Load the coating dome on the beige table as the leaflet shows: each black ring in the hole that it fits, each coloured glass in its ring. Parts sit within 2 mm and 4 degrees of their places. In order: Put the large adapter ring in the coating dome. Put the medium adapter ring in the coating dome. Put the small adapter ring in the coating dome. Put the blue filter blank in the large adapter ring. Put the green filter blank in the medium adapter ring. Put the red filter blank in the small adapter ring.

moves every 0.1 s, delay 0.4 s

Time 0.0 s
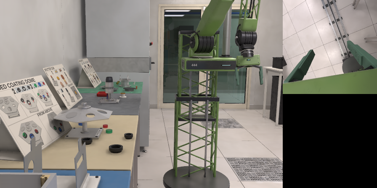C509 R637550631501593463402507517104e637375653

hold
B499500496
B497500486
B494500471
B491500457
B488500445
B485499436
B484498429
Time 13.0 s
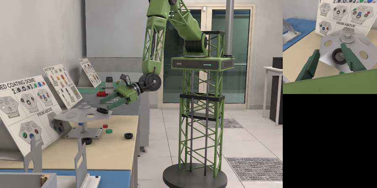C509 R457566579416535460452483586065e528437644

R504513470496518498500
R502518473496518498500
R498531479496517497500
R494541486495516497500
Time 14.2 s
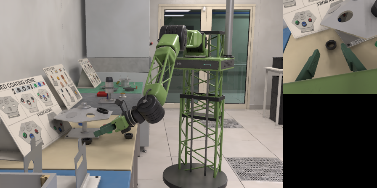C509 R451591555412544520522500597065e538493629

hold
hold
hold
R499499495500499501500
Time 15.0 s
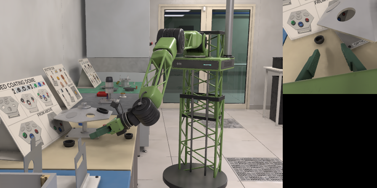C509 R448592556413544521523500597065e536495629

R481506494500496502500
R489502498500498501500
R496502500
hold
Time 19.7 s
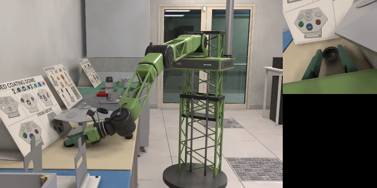C509 R421598550406533502503500600046e523514636

R527476491503497501500
R523465490505495501500
R518455496506493502500
R512453505507491503500
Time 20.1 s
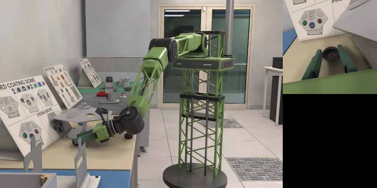C509 R431596549406533502502500600046e528506633

R505458517509489503500
R500466526510487502500
R497476532510486502500
R496483535510487502500
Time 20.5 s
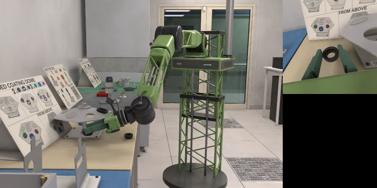C509 R441582545405531497495493600046e534489630

R496494532509488502500
R495501528507491501500
R495510519504495500500
R497513510501498500500
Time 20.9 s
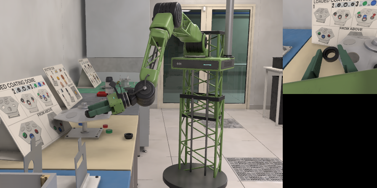C509 R442567555406528483477479595046e531461635

R498511504
hold
hold
hold
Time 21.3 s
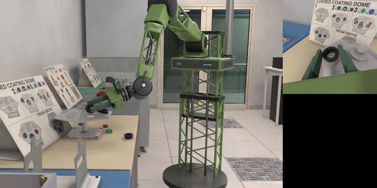C509 R441566567408529473465470588046e525451640

hold
R500502501
R500504502501500500500
R499506502
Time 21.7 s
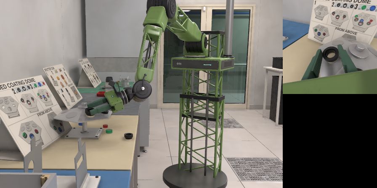C509 R440569568408529473464470588046e524453640

R499506502
R499506502
R499505501
R500503501
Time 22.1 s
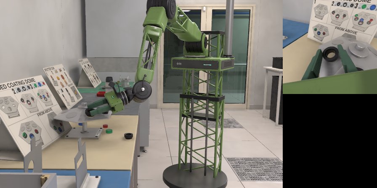C509 R440570568408529473464469588046e524453640

hold
hold
hold
R500499500500500500511
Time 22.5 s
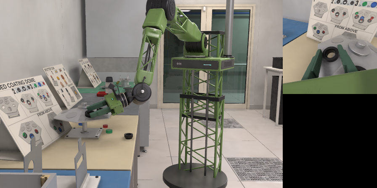C509 R440573569408529473464469588046e524455640

R500499499
hold
hold
hold
hold
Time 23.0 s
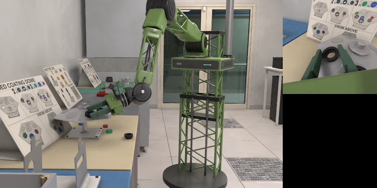C509 R440573569408529473464469588047e524455640

hold
R506490499
R513483498500500498500
R525484500499499494500
R535493504498499490500
R544502508497498487500
R550509511496498486500
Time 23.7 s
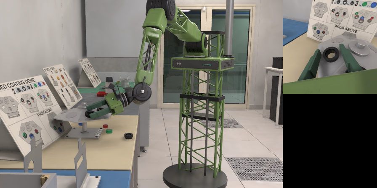C509 R441572569408529473464469588057e524454640

R549517512496498486500
R548522511496498487500
R546525510495499489500
R544527509495499490500
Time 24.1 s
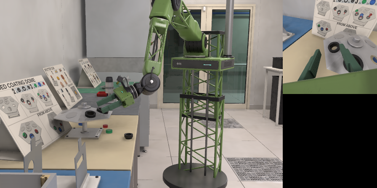C509 R455568570413539470459477588057e532442640

R538529505496499492500
R528527503497500494500
R513525499498500496500
R501521496
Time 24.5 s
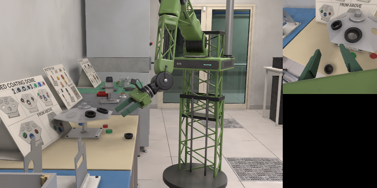C509 R475576575422552465454491588057e540436639

R496513497
hold
R500499500
hold
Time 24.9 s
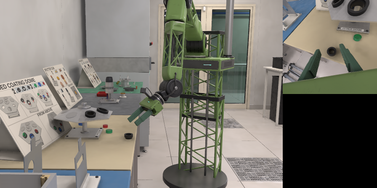C509 R487587576427557461453499588057e545442635

R500501500
hold
hold
hold
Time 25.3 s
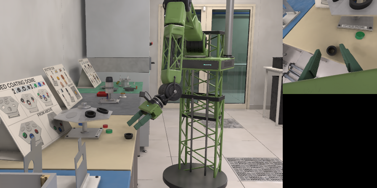C509 R487590575428557461453500588057e544445635

R495507498
R490515496
R489519495
R491516495
R493510496
R495509498
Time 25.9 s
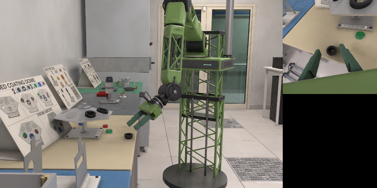C509 R486591575428557461453500588057e543446635

R497504498
hold
hold
hold
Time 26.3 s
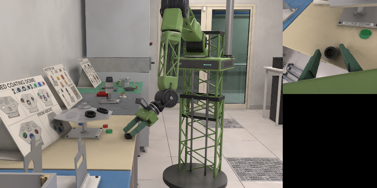C509 R482598573428557461453500588057e540453634

R500500500500500499460
R500500500500500499460
R500500501500500500460
R500500500500500500460
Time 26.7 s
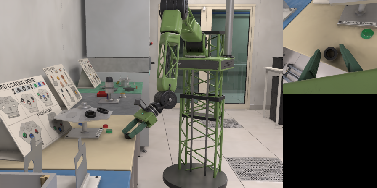C509 R481599572428557461453500588057e540454633

R500500500500500500490
R500500500500500500490
R500500500500500500490
R500500500
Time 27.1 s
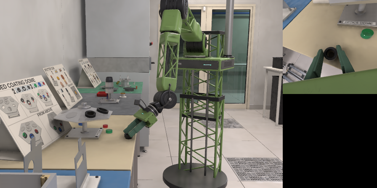C509 R481599573428557461452500588038e540454634

hold
hold
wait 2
R503490504
R505479508
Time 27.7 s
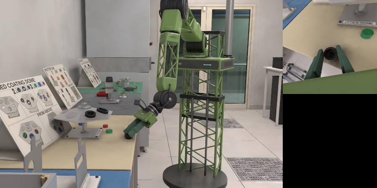C509 R481599573428558461452500588038e540454634

R499468514499502501500
R488465520499503502500
R479462524498502503500
R474460526496501503500
R472463527495501504500
R468467528494500504500
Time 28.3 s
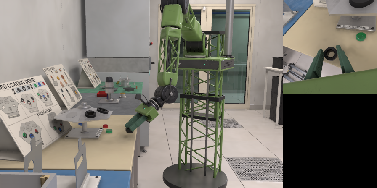C509 R482591576427557461453501588038e540446636

R465473529493499504500
R461479530492498505500
R459486529491499505500
R459491527491499505500
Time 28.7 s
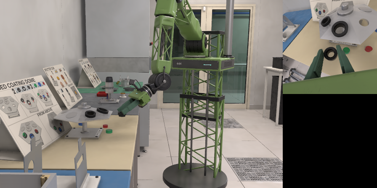C509 R472575587424552460455503589038e533432644

R463498522493499505500
R469504517494499504500
R480510508496499503500
R489514501
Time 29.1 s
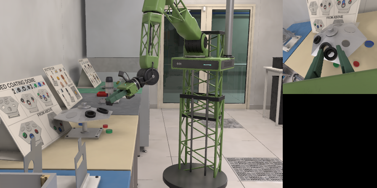C509 R456566599422542454453510588038e519427653

R496511498
hold
hold
hold
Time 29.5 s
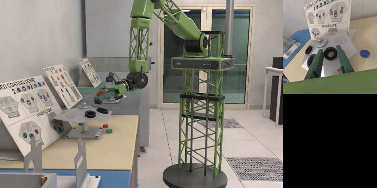C509 R443567607421533449451515586038e506432658

hold
R499502500
R499505499
R498507498
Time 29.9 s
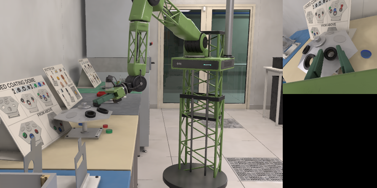C509 R442569606421533449451515586038e505435657

R499507498
R499505499
R499505499
hold
hold
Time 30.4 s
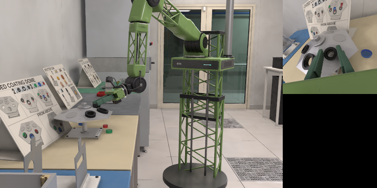C509 R441571606421533449451515586038e505437657

R500501500500500499500
hold
R500501500500500500500
hold
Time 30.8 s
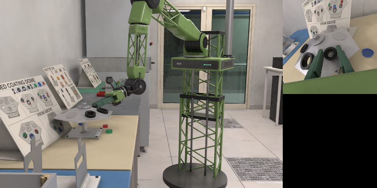C509 R441573605421533449451515586038e504439656

hold
R500500500500500500511
R500499500
hold
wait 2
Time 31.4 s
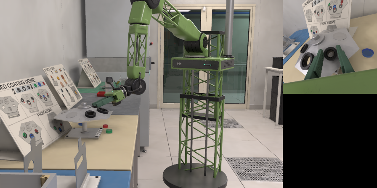C509 R441573605421533449451515586038e504439656

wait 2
R503491506
R506484513501500499500
R503488524503502498500
R497501533505503497500
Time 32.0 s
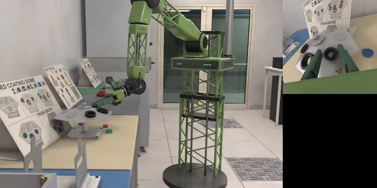C509 R441573605421533449451515586049e504439657

R491511542507503496500
R488516549508504496500
R486525546509504496500
R486534536509504496500
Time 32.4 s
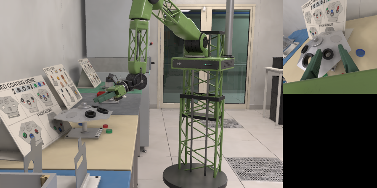C509 R442569613420536451453514587049e504433659

R486540524507503496500
R485540514506502497500
R481526502505502498500
R479507492503502498500
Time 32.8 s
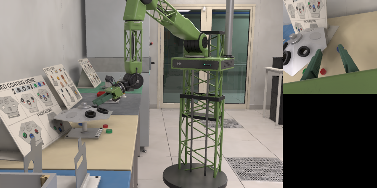C509 R437577632421546460458506590049e496432665

R481500489501502498500
R484504491
R490505495
hold
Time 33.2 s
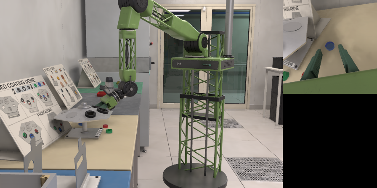C509 R430590636421551466461500592049e489443667

R500499500
hold
hold
hold
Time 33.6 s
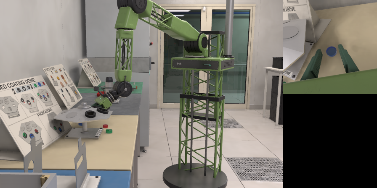C509 R424591632421553468462500593049e487444668

R495508497500500500508
R490515495
R488519495
R490516496
R493511497
R495508498
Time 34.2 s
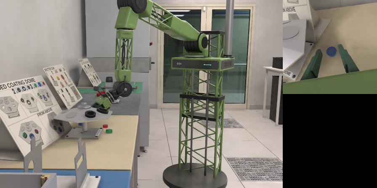C509 R424592632421553468462500593051e487445668

R497504499
hold
hold
hold
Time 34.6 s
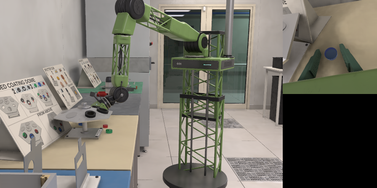C509 R419599630421553468462500593057e484452667

R500500500500500500460
R500500500500500500460
R500500500500500500460
R500500500500500500460
R500500500500500500462
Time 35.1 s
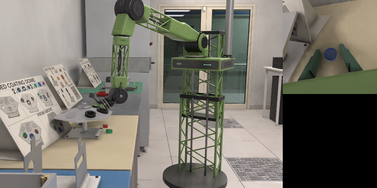C509 R418600630421553468462500593057e483453667

hold
hold
hold
R506491503501500500500
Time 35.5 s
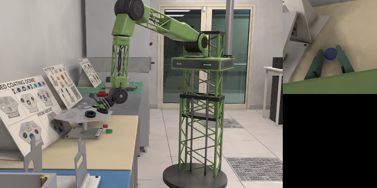C509 R418600630421553468462500593038e483453667

R511479507
R513466511502500501500
R511458511504500501500
R511452504504500501500
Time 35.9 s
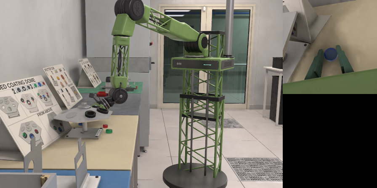C509 R419600630421553468462500593037e483453667

R512450494502500501500
R517460479501500503500
R522470466500499506500
R526479457500498508500
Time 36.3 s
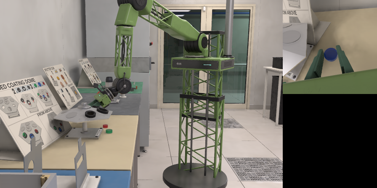C509 R424585634421553469462496592037e487440669

R528483455500498509500
R529486454499498509500
R530488453499498509500
R529491454499497509500
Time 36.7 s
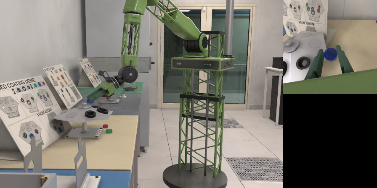C509 R432569623418549469461493592037e499426667

R527494454499496508500
R523498459499496507500
R518503466499496506500
R510510478499497504500
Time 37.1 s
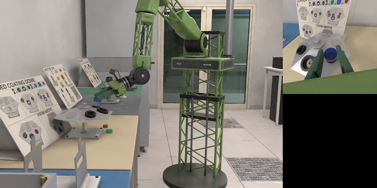C509 R444563604414538466459488591037e514428656

R502514490499498503500
R499511497
R499504499
hold
